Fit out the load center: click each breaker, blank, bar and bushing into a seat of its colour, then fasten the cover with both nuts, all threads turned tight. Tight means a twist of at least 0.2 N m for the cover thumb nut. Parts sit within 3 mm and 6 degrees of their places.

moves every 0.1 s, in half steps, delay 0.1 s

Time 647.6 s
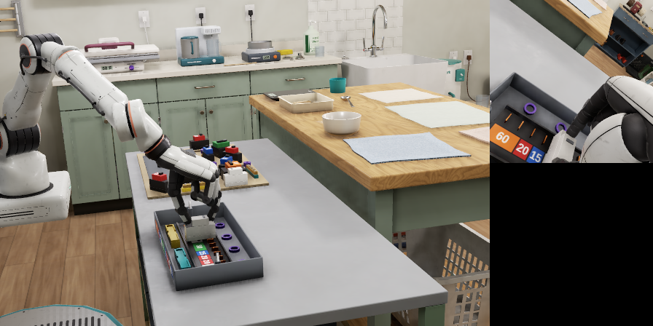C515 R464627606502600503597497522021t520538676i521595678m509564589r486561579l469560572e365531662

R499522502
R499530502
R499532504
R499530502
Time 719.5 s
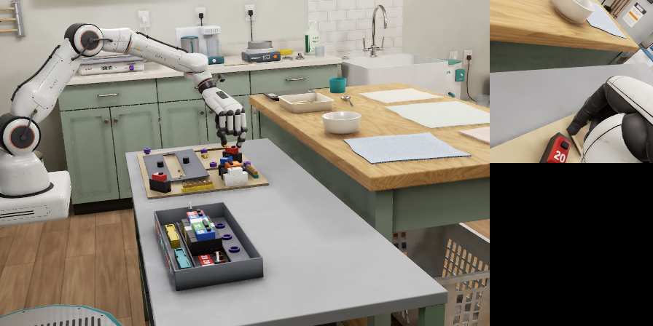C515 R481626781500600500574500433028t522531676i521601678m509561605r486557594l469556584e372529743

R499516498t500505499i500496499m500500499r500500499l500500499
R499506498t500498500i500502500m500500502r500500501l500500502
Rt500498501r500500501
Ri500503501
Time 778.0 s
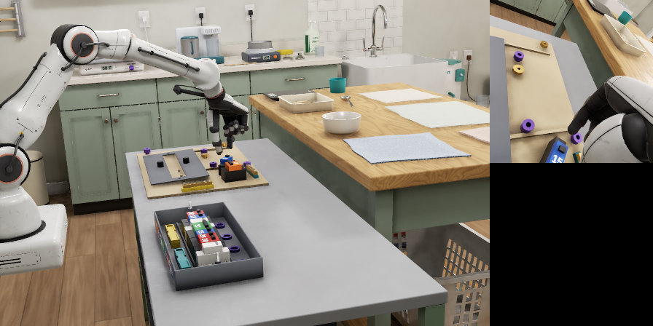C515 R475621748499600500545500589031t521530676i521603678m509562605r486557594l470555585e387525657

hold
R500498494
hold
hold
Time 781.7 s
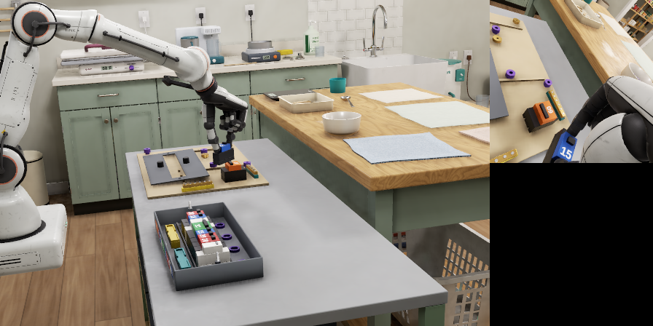C515 R476608698500600502562499578021t521538676i522596677m509564589r486561580l469559572e369510633

R498498361496520501500
R498496363496520501500
R497498365498520501500
R498498363498520501500
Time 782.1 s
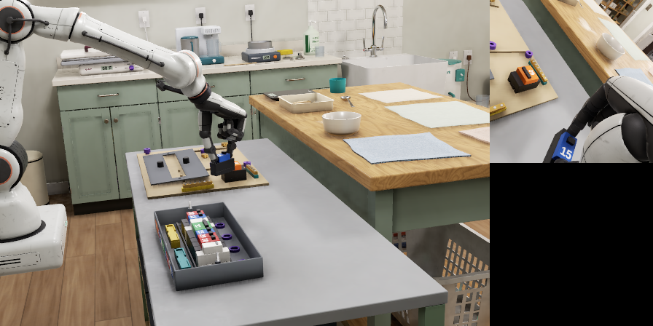C515 R476607670500600502573499568021t521538676i521596677m509564589r486561580l469559572e361507626

R497498367498518501500
R495498364496520501500
R497498360496520501500
R497500365498520501500
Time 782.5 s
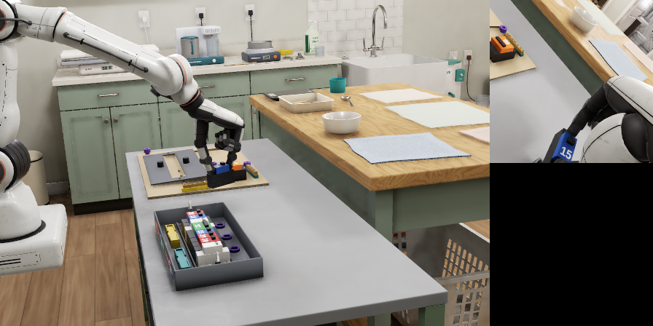C515 R476607641500600502582498557021t521538676i521596677m509564589r486561580l469559572e355506622

R498500363498520501500
R497498367498518501500t500513497
R497500365496518501500
R496500362496518501500
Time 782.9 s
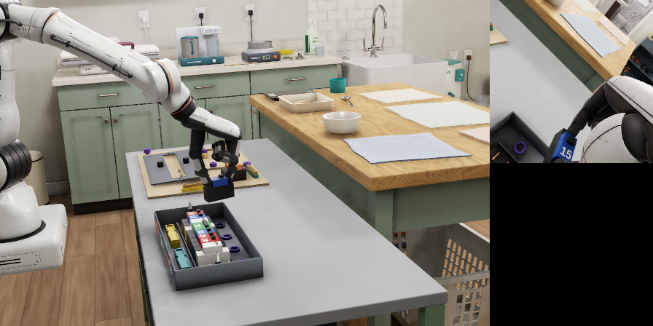C515 R476607612501600502590498544021t521538676i521596677m509564589r486561580l469559572e356506618

R498500363498518501500
R497500367498516501500
R497502367498514501500
R497510375498514501500
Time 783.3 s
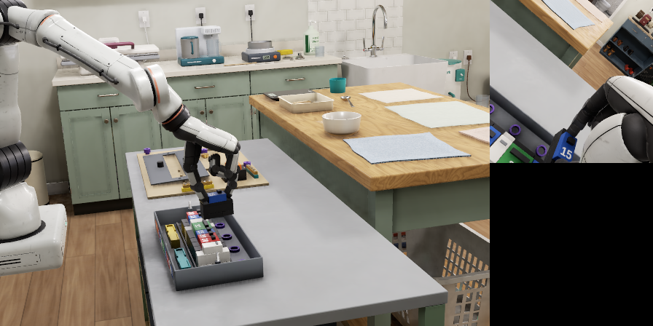C515 R476607583500600502595499533021t521538676i521596677m509564589r486561580l469559572e361507612

R496526391498512501500
R497548427
R499562465496504499500
R499558489
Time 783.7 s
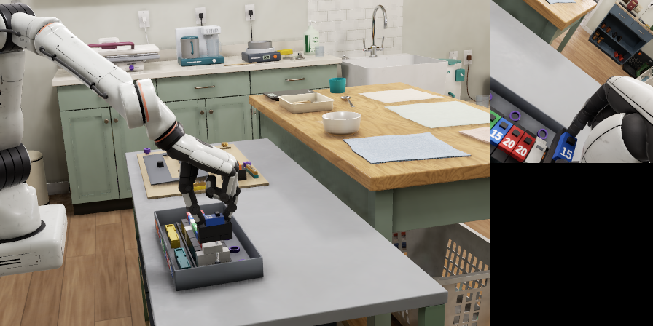C515 R475613561500600503597500525021t520538676i521596677m509564589r486561580l469559572e368511603

R498544499
R498524501
hold
hold
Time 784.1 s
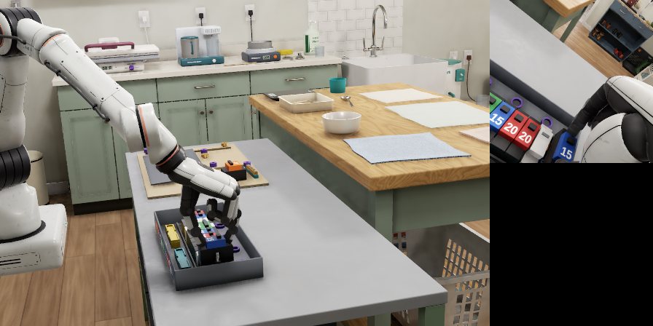C515 R475623559500600501597500524021t520538676i521596677m509564589r486561580l469559572e371513600

hold
R499498502
hold
R499498504
R498498506
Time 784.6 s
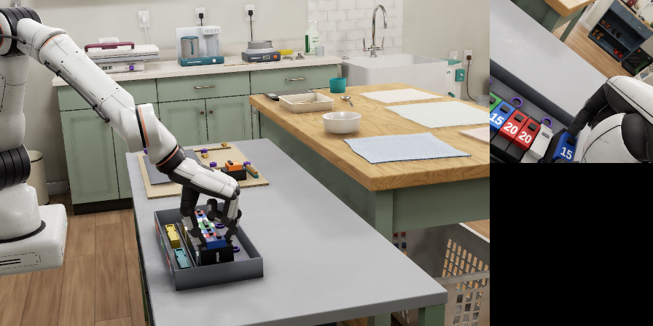C515 R475623559500600501597500524021t520538676i521596677m509564589r486561580l469559572e371513600

hold
hold
hold
R494502507501500498500
R491508512503502497500
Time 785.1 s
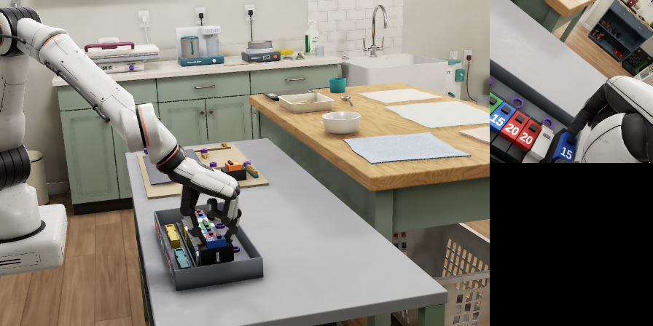C515 R475623560500600501597500524021t520538676i521596677m509564589r486561580l469559572e370512601

R491512510
R497512503
R499510502
R499508502
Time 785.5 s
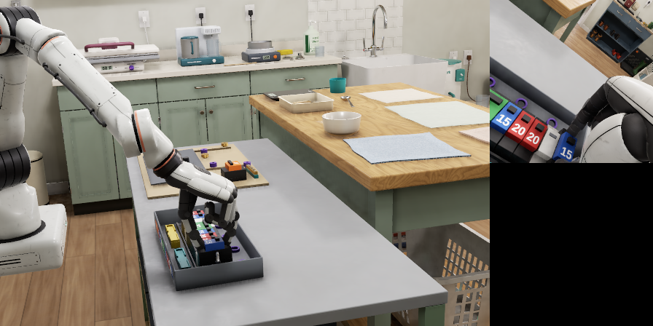C515 R474625561502600502597498523021t520538676i521596677m509564589r486561580l469559572e370512601

R498506501
R498506501
hold
hold
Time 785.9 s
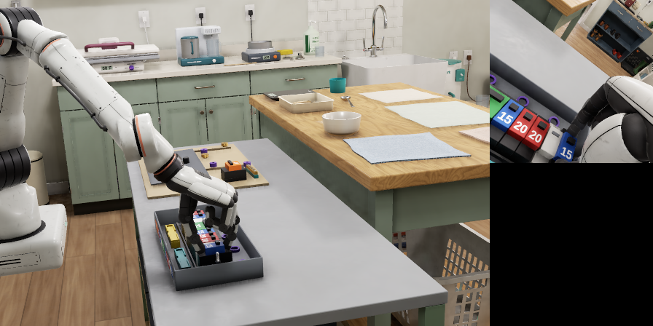C515 R474627562501600502597498523021t520538676i521596677m509564589r486561580l469559572e371513600

hold
hold
hold
R498496499
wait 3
R498504501
R498512501
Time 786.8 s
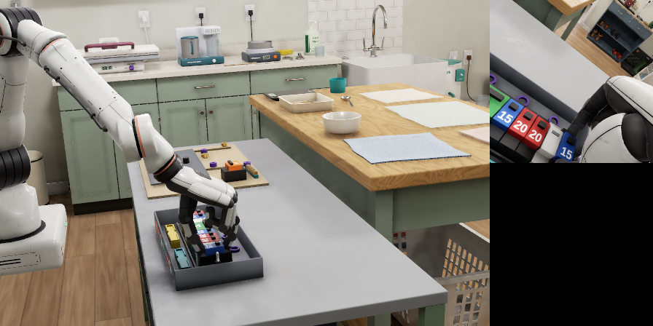C515 R474627561502600502597498523021t520538676i521596677m509564589r486561580l469559572e371513600

R498518501
R500520500
R498524501
R498528501
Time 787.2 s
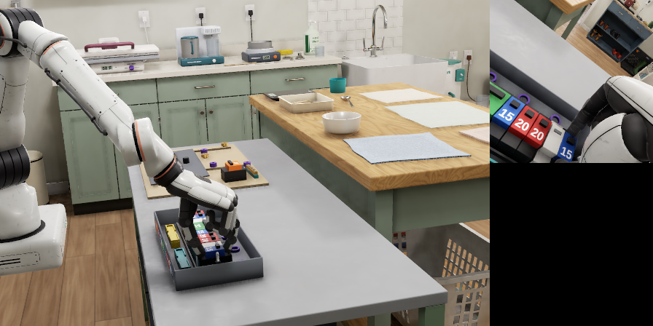C515 R474629561501600502597498523020t521538676i522596677m509564589r486561580l469559572e372513600

R498528501
R498526501
R498516501
R498504501
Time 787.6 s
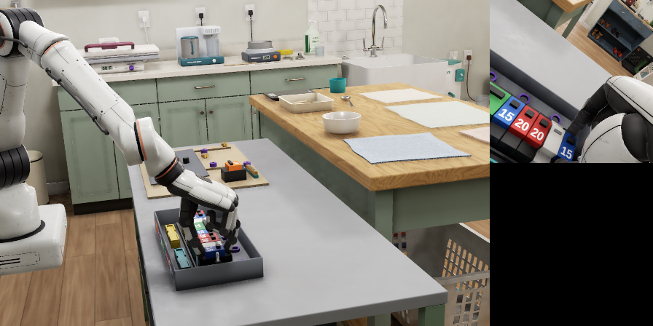C515 R474629561501600502597499523020t521538676i522596677m509564589r486561580l469559572e372513600

R496496501
R496492501
hold
R498492499
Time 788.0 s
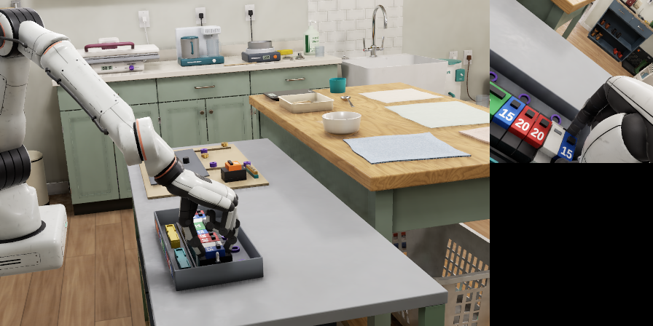C515 R474629561501600502597499523020t520539676i521597678m509564589r486561580l469559572e371513600

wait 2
R498494499
R498496499t502509498i502489498
Rt500503499i500496499
Rt500499500i500501500
R498498501i500501500
Rt500498500i500502500
Rt500498500i500502500
Rt500497500i500502500
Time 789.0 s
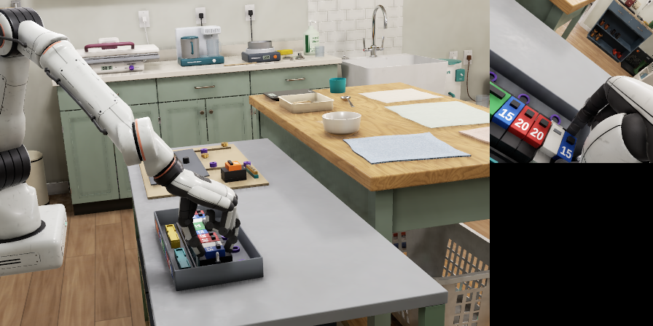C515 R474629561502600502597498523024t521536676i521599678m509564589r486561580l469559572e371513600

Rt500497500m500499502r500499502l500499502
Rt500497500m500499508r500498506
Rm500497510r500498505l501497507
Rt501498501m500499510r500498509l501499504
